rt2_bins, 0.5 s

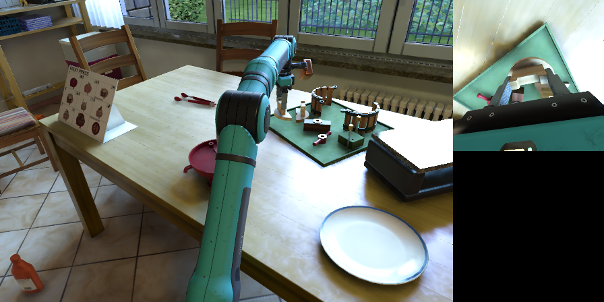R 802 573 889, 0 0 -100, 46 89 0, 67. Camera -28 -317 1431, 44 72 -54, 83 -56 -6

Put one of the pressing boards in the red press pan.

0 45 108 164 128 127 143 125
